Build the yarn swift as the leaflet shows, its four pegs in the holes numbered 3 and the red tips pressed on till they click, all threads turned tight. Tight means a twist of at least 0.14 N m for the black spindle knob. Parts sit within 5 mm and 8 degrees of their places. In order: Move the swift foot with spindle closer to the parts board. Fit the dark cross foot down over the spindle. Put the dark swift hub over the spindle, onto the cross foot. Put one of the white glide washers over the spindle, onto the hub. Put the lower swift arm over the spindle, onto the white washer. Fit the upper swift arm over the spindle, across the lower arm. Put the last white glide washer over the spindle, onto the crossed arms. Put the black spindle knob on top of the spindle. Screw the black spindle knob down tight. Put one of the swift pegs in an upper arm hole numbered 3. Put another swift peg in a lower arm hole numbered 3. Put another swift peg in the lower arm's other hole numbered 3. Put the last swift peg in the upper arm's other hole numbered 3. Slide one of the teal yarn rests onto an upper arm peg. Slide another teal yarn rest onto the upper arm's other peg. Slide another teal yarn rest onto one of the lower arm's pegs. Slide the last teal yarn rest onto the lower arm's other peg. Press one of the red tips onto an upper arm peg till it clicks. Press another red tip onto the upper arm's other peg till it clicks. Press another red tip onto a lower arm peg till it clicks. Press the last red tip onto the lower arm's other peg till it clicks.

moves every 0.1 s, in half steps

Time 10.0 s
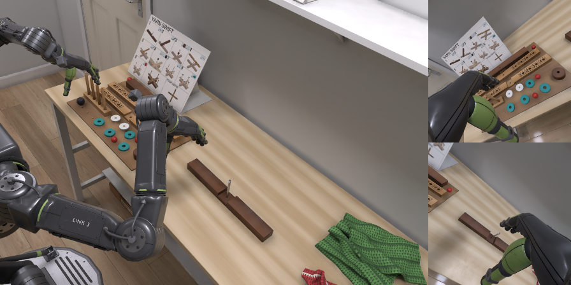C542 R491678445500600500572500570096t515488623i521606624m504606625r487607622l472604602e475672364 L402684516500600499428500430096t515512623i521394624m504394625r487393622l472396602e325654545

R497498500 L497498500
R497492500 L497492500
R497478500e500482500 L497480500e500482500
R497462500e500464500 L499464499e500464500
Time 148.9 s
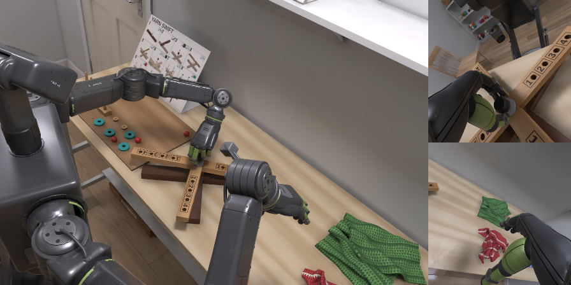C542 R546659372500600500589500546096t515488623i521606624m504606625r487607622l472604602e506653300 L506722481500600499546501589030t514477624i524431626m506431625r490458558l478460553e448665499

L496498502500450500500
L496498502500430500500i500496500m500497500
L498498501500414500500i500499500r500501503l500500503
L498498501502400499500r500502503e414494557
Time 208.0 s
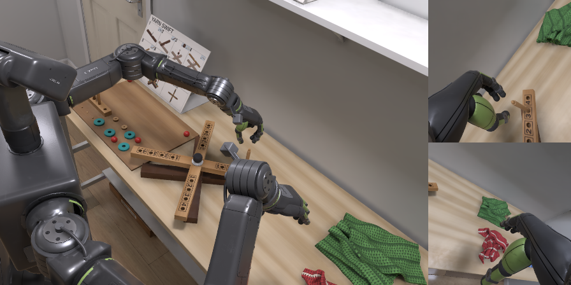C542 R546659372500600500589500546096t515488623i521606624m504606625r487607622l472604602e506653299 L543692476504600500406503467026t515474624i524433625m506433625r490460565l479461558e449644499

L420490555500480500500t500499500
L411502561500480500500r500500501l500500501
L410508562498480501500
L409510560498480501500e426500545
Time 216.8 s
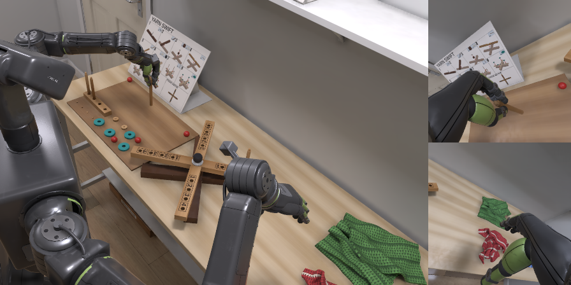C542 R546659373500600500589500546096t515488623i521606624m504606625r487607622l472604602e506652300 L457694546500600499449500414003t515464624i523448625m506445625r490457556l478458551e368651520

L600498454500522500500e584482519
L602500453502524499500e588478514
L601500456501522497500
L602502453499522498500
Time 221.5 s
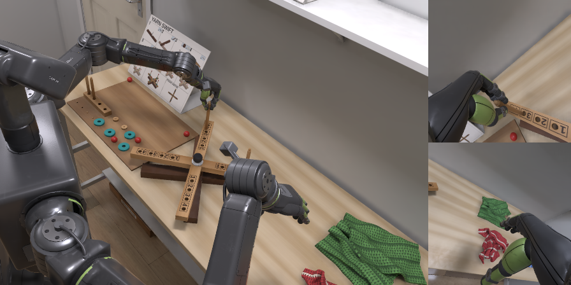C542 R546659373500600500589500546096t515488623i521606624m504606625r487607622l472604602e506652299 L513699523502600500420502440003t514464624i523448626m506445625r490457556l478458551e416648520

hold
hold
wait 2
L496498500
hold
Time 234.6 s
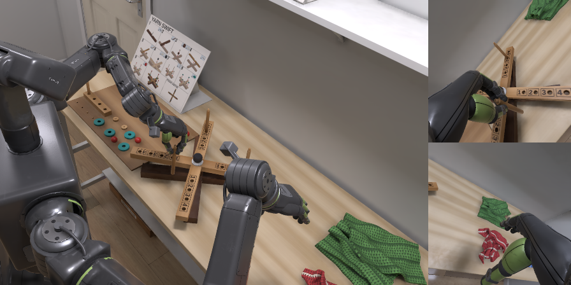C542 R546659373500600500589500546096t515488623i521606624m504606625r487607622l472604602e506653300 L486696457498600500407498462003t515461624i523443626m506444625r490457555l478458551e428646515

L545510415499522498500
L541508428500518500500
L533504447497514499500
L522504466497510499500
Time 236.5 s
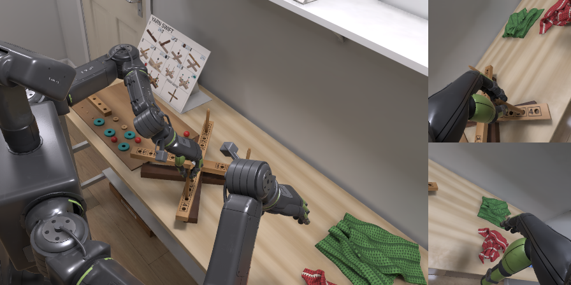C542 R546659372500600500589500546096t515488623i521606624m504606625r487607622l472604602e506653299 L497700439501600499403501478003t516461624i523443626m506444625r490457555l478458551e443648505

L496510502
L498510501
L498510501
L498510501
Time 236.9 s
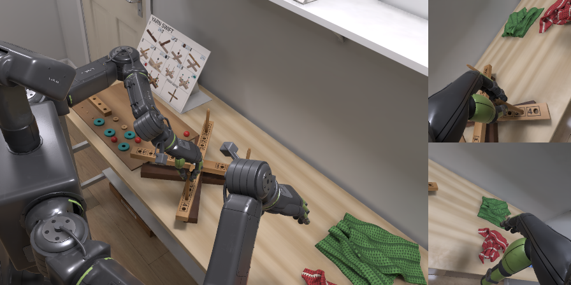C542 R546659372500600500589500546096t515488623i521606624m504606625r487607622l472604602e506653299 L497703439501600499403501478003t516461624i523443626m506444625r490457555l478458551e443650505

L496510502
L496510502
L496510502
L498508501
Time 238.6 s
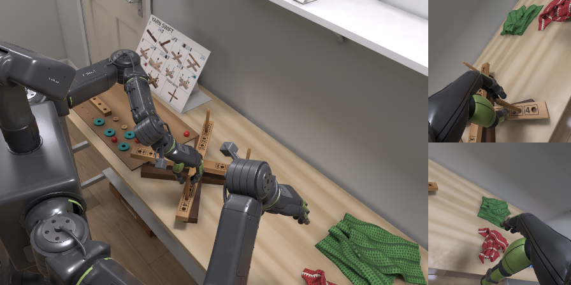C542 R546659372500600500589500546096t515488623i521606624m504606625r487607622l472604602e506653299 L497707439501600499403501478019t515470625i524436626m506436625r490459560l478460555e443653505

L498486501t500504500i500497500m500497500r500500505e500486500
L498468501r500501505l501501504
L494444505
L489426514t500501500
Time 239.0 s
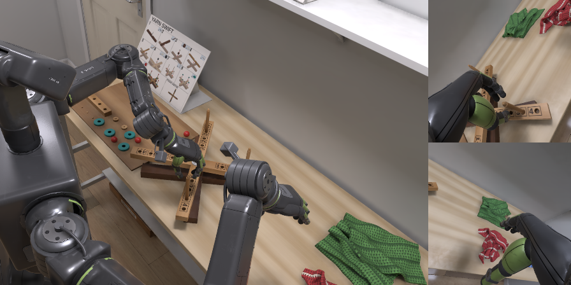C542 R546659372500600500589500546096t515488623i521606624m504606625r487607622l472604602e506653299 L497701439501600499403501477025t515473625i524433626m506433625r490460565l479461559e443649505

L477438537500492500500
L463468563500482500500e448480535
L451494584500478500500e427496547
L446506593500478500500e414506549
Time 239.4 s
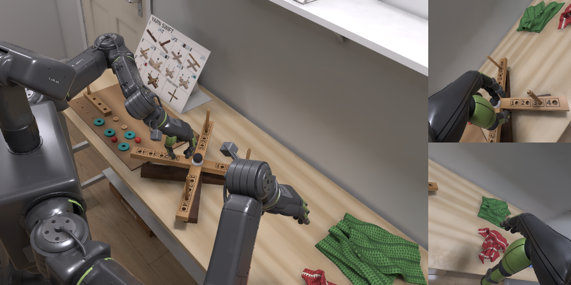C542 R546659372500600500589500546096t515488623i521606624m504606625r487607622l472604602e506652299 L489693454502600499406501465025t515473625i524433626m506433625r490460566l479461559e432644512

L445510596500476500500e407508546
L447508595501476502500
L449508594501478502500
L447508595500480500500
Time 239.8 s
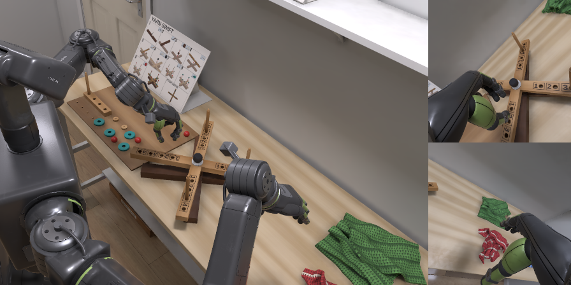C542 R546659373500600500589500546096t515488623i521606624m504606625r487607622l472604602e506652299 L478695474502600499413501450025t515473625i524433626m506433625r490460566l479461559e410647521

L445508596502480499500
L443506595503480501500
L439508592501480502500
L435508588500480500500
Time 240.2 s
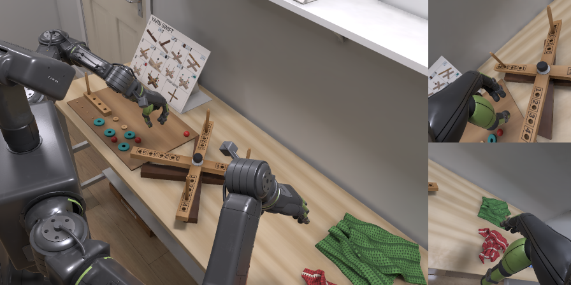C542 R546659373500600500589500546096t515488623i521606624m504606625r487607622l472604602e506652299 L466697494502600499422501438025t515473625i524433626m506433625r490460566l479461559e385650523

L431506585500480500500
L428506582501480502500
L425508581501480502500
L423508577500480500500
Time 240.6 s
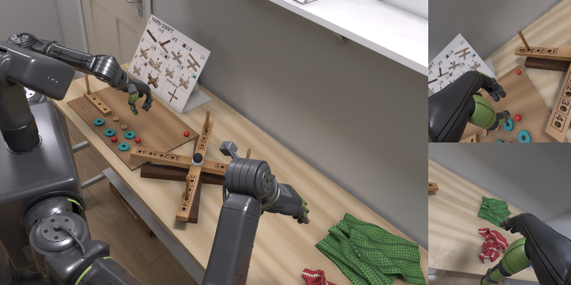C542 R546659373500600500589500546096t515488623i521606624m504606625r487607622l472604602e506652299 L450699512502600499432501427025t515473625i524433626m506433625r490460566l479461559e362653518

L420508575500478500500
Re502500499 L419508573503478501500e421510453
L419506573503478501500e428514450
L419506573500478500500
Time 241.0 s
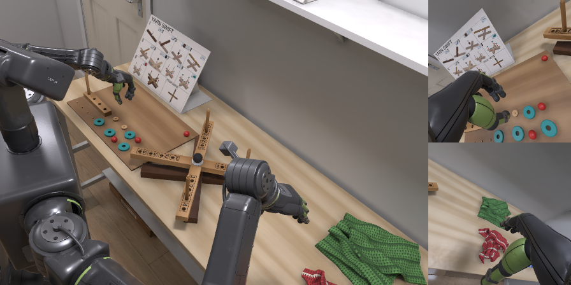C542 R545659373500600500589500546096t515488623i521606624m504606625r487607622l472604602e506652299 L434701528502600500445501417025t515473625i524433626m506433625r490460566l479461559e344655507

L422508574500478500500
L423510576501476502500
L427508576500476500500e470506470
L428508578500476500500e475506474
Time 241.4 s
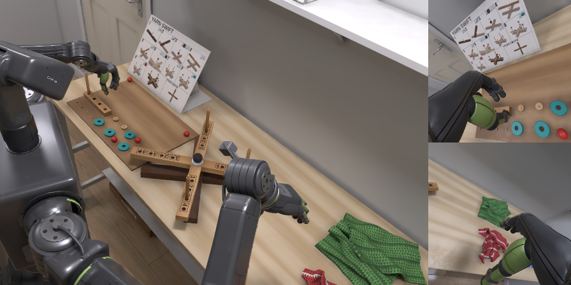C542 R545659373500600500589500546096t515488623i521606624m504606625r487607622l472604602e506652299 L417703545502600500460500408025t515473625i524433626m506433625r490460566l479461559e335655499

L430508581500478500500e486502484
L432508582500478500500e491498491
L432508582501478502500e499504498
L434506581501478502500
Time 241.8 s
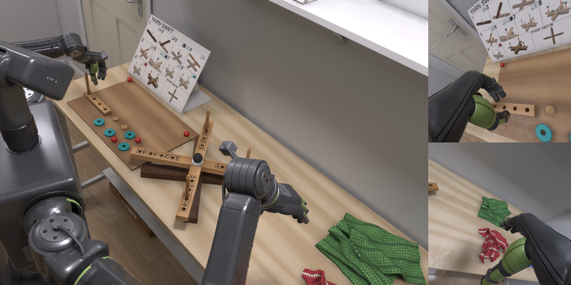C542 R545659373500600500589500546096t515488623i521606624m504606625r487607622l472604602e506652299 L403706563502600499476500403025t515473625i524433626m506433625r490460566l479461559e333656497

L437508582500478500500
L435508583500478500500
L439506577503478501500
L446506569503480501500e516504515
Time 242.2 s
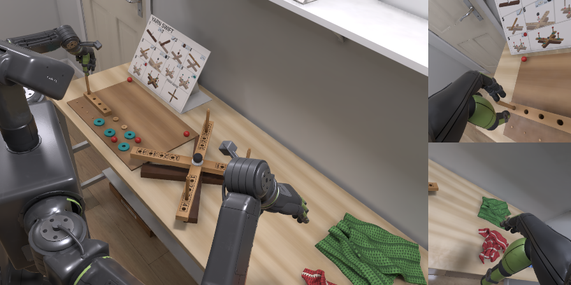C542 R545659373500600500589500546096t515488623i521606624m504606625r487607622l472604602e506652299 L391708579502600499490499400025t515473625i524433626m506433625r490460566l479461559e335655499

L456504553501486502500
L471500538500490500500
L485498520502494499500
L495498504
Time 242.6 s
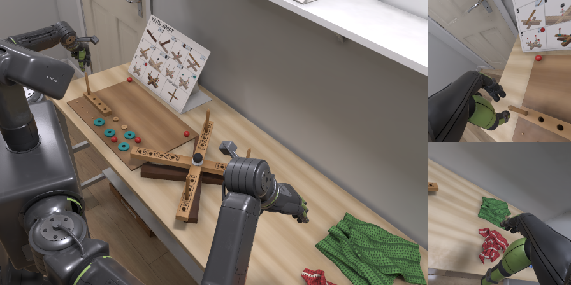C542 R545659373500600500589500546096t515488623i521606624m504606625r487607622l472604602e506652299 L383709588502600499498499400025t515473625i524433626m506433625r490460566l479461559e338655502

hold
hold
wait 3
L503496497
hold
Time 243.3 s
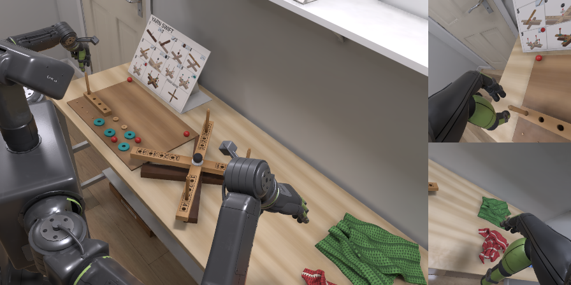C542 R545659373500600500589500546096t515488623i521606624m504606625r487607622l472604602e506652299 L384709588502600500499500400025t515473625i524433626m506433625r490460566l479461559e338655502

L502496495
hold
hold
L499508498
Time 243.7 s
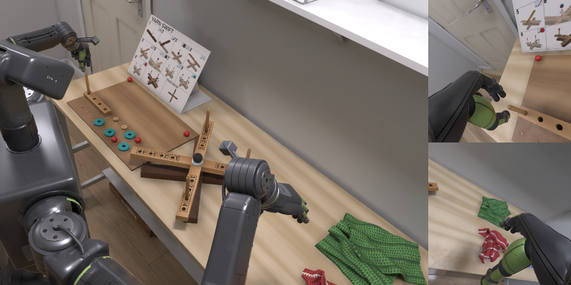C542 R545659373500600500589500546096t515488623i521606624m504606625r487607622l472604602e506652299 L384709588502600500498500400025t515473625i524433626m506433625r490460566l479461559e338655502

L499522498
L499532498
L499536498
L499534498
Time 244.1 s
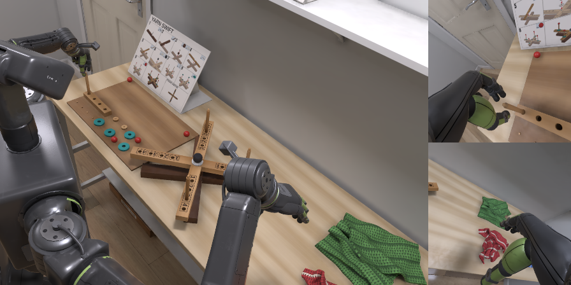C542 R545659373500600500589500546096t515488623i521606624m504606625r487607622l472604602e506652299 L384715588502600500499500400025t515473625i524433626m506433625r490460566l479461559e338655502

L499528498
L499520498
L499512498
hold
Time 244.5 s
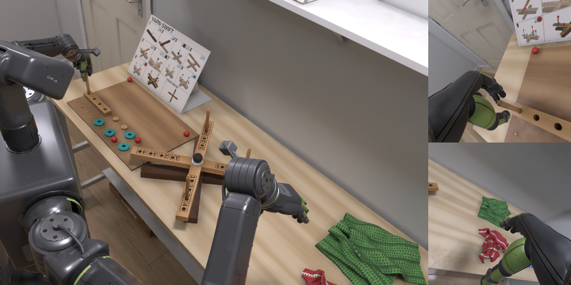C542 R545659373500600500589500546096t515488623i521606624m504606625r487607622l472604602e506652299 L384721588502600500499500400025t515473625i524433626m506433625r490460566l479461559e339655503

hold
Lt500494500i500506500m500505500
L501498497
Lt500494500i500506500m500505500
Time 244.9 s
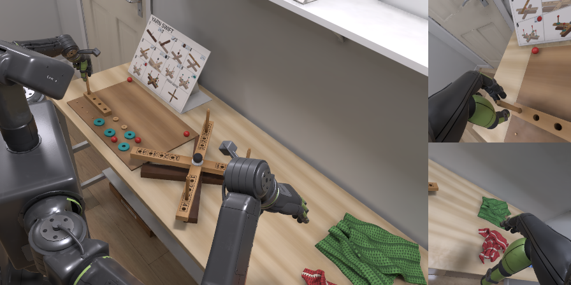C542 R545659373500600500589500546096t515488623i521606624m504606625r487607622l472604602e506652299 L384721588502600500499500400021t515471625i524436626m506435625r490460566l479461559e339655503

Lt500494500i500507500m500505500
Lt500495500i500506500m500505500
Lt500495499i500507499m500505500
Lt500494499i500507499m500505500
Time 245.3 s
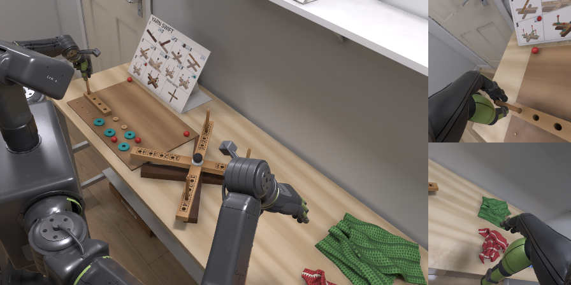C542 R545659373500600500589500546096t515488623i521606624m504606625r487607622l472604602e506652299 L384721588502600500499500400006t515464625i524444626m506442625r490460566l479461559e339655503

Lt500498499i500502499m500501499
Lt500494498i499502499m500502498r500500499
Lt501489496i498503498m500504497r500500497l500500498
Lt501488496i498504498m500505498l501500497
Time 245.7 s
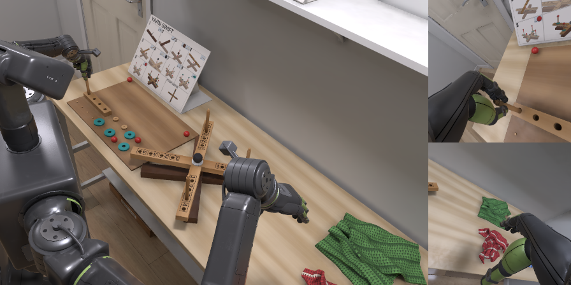C542 R545659373500600500589500546096t515488623i521606624m504606625r487607622l472604602e506652299 L384721588502600500499500400003t515463624i524446625m506442625r490460565l479461559e339655503

Lr500500497
Lt501490497r500500497l501499497
Li499505499m499506498
Lr500500497l500500498
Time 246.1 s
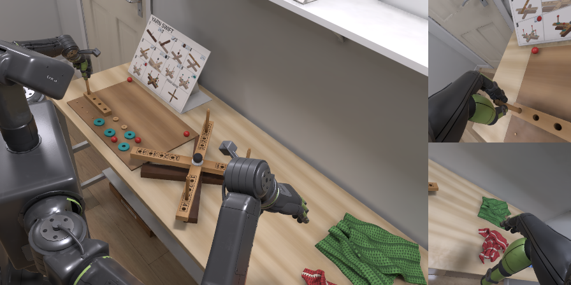C542 R545659373500600500589500546096t515488623i521606624m504606625r487607622l472604602e506652299 L384721588502600500499500400003t515462624i523446625m506442625r490460562l479461556e339655503

L499494498r500500497l500500498
L498478496
L500460496
L508438488t500490497r500499498l500499498e492508493
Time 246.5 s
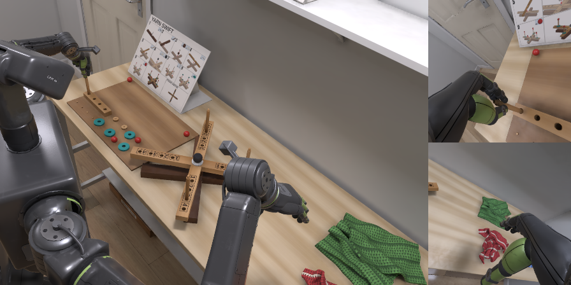C542 R545659373500600500589500546096t515488623i521606624m504606625r487607622l472604602e506652299 L384717588502600500499500400002t515462624i523446626m505443625r490460559l479461553e338655502

L516424477500502500500
L527434463500516500500
L535458453498530501500r500499499l500499499
L544466442498536501500
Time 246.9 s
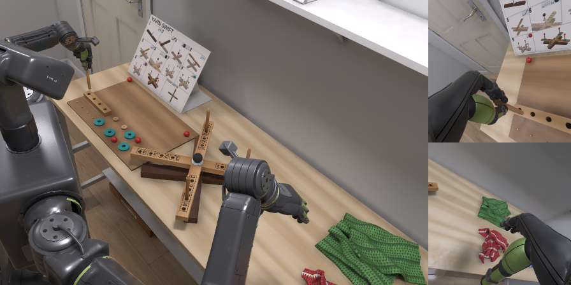C542 R545659373500600500589500546096t515488623i521606624m504606625r487607622l472604602e506652299 L389704581502600500487500401002t515462624i523446626m505443625r490459557l478459551e335656499

L553468434500538500500
L557470427500538500500t500491497m500506497r499498499l500499500
L558470425499538498500e490508487
L561474423499538498500
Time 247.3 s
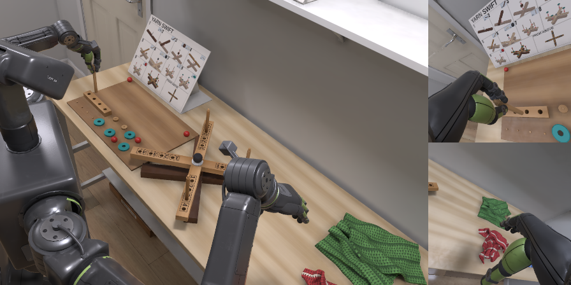C542 R545659373500600500589500546096t515488623i521606624m504606625r487607622l472604602e506652299 L401698566502600500460500408002t515462624i523446626m505443625r490457556l478458551e332656496

L563478422498538501500
L557484427498536501500
L553488434499536498500
L550492437499538498500e504504505
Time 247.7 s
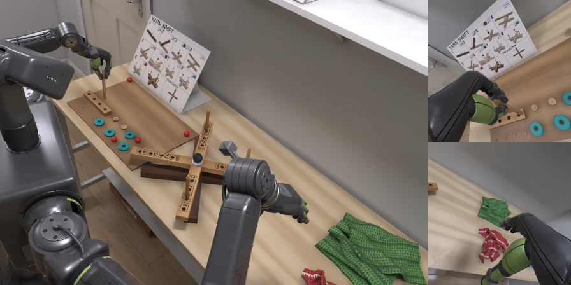C542 R545659373500600500589500546096t515488623i521606624m504606625r487607622l472604602e506652299 L413694550501600499436500423002t515462624i523446626m505443625r490457556l478458551e331656495

L552494436498538501500e510506511
L555496433498538501500e514502516
L558496429500538500500e517500518
L557500427500538500500
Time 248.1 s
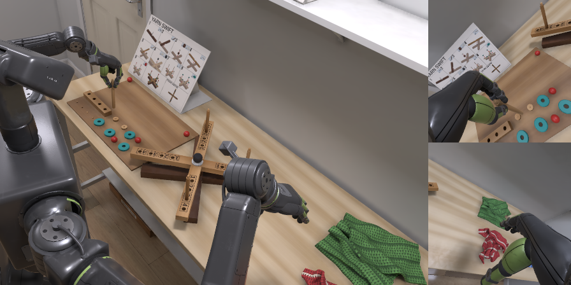C542 R545659373500600500589500546096t515488623i521606624m504606625r487607622l472604602e506652299 L423694537501600499419500441002t515462624i523446626m505443625r490457556l478458551e334656498

L554498431499536498500
L551498434499536498500
L550500437498536501500
L550502437498538501500
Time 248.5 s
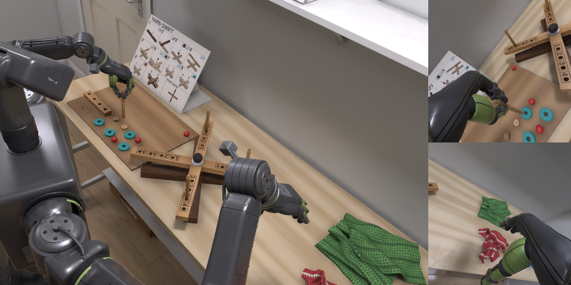C542 R545659373500600500589500546096t515488623i521606624m504606625r487607622l472604602e506652300 L435694523501600499406500466002t515462624i523446626m505443625r490457556l478458551e339655504

L550504437499538498500
L556506430499536498500
L562508420500536500500t499491497
L563508418500538500500
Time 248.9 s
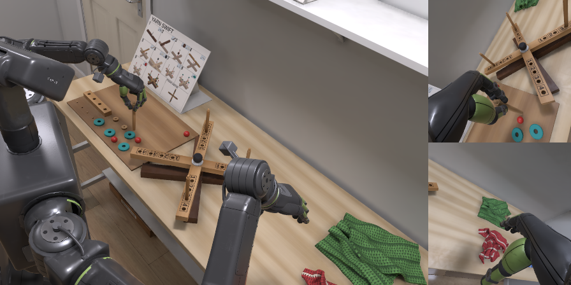C542 R545659373500600500589500546096t515488623i521606624m504606625r487607622l472604602e506652300 L448695506500600499400500496002t515462624i523446626m505443625r490457556l478458551e350654511

L561510423499536498500
L554510431499534498500
L545510440499530498500e565494527
L532506454500522500500e550492518
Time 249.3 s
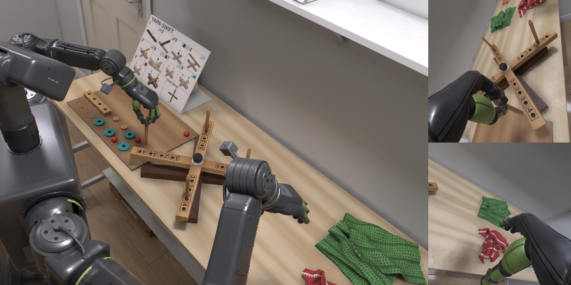C542 R546659373500600500589500546096t515488623i521606624m504606625r487607622l472604602e506652299 L460698491500600499402500522002t515462624i523446625m505443625r490457556l478458551e365653519

L520504471500514500500e536494510
Re502506504 L510500484499508498500e518498505
L502498495
hold
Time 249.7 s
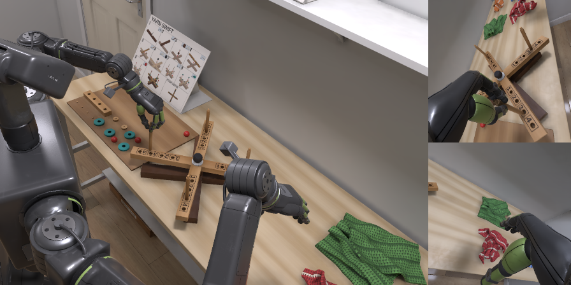C542 R546659373500600500589500546096t515488623i521606624m504606625r487607622l472604602e506652299 L463698487500600499404500529002t515462624i523446625m505443625r490457556l478458551e370652520

hold
hold
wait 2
L496498500
hold
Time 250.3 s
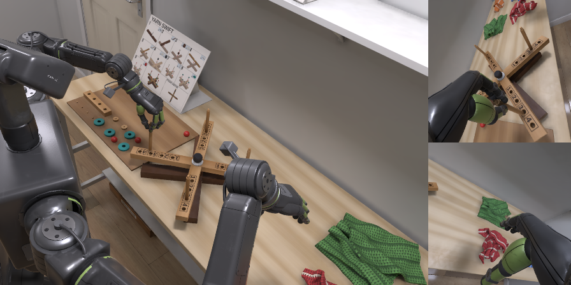C542 R546659373500600500589500546096t515488623i521606624m504606625r487607622l472604602e506652299 L463699487500600499404501529002t515462624i523446625m505443625r490457556l478458551e369652520

hold
hold
L500502500498500501500
L499506498496500500500
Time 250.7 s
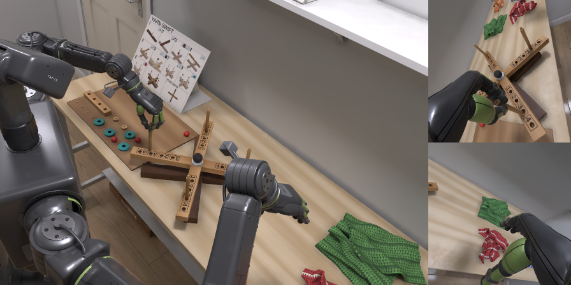C542 R546659373500600500589500546096t515488623i521606624m504606625r487607622l472604602e506652299 L463699488500600498404501529002t515462624i523446625m505443625r490457556l478458551e369652520

L498508496495500498500
L499508498
L499510498
L499510498
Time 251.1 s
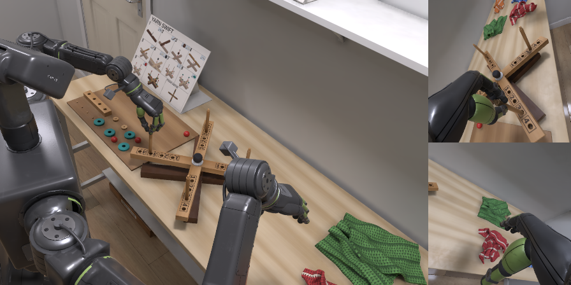C542 R546659373500600500589500546096t515488623i521606624m504606625r487607622l472604602e506652299 L463701487501600496404502529002t515462624i523446625m505443625r490457556l478458551e369652520

L499510498
L497510499
L497510499
L497508499
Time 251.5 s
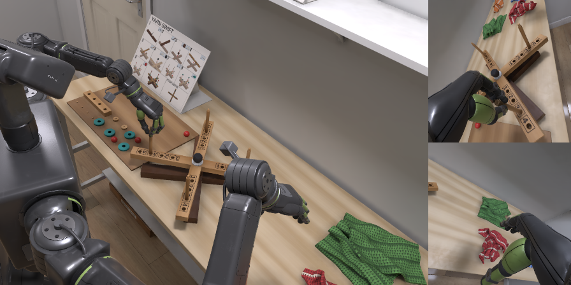C542 R546659373500600500589500546096t515488623i521606624m504606625r487607622l472604602e506652299 L463704487501600496404502529002t515462624i523446625m505443625r490457556l478458551e369653520

L497508499
L497510499
L499510498t498492497
L499506498
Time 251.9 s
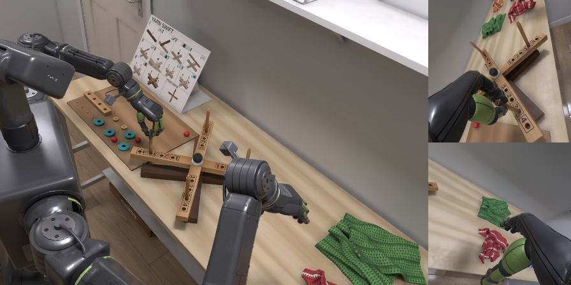C542 R546659373500600500589500546096t515488623i521606624m504606625r487607622l472604602e506652299 L463706487501600496404502529002t515462624i523446625m505443625r490457556l478458551e369653520

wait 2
Lt500493498i500503499m500505498
Lt500497499i500501499m500502499
Lt500501500i500499500m500499500
Lt500503500i500496500m500497500
